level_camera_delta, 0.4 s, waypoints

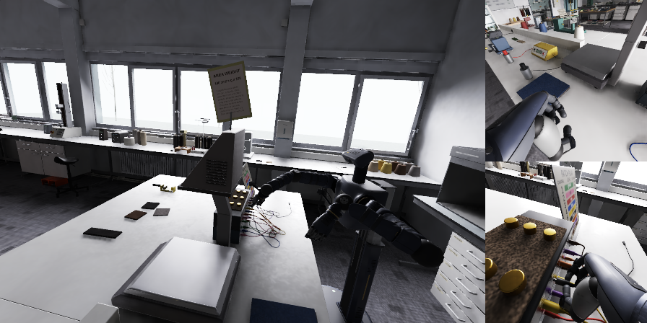R 104 638 1260, -44 90 3, 21 7 97, 1, tips 16 36 106, 18 57 108, 6 45 63, -10 43 56, -22 42 51. L 341 538 822, -31 88 37, 63 -10 77, 7, tips 18 -31 106, 18 -63 108, 7 -44 74, -10 -40 66, -22 -39 59. Base. Camera 761, 2 25 97, 100 -7 0

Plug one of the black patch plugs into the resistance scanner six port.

R490500503500500500499t505521487i505480486m500500500r500500500l500500500 L499500500500500500500t499500500i500500500m500501500r500500500l500500500 B500500500
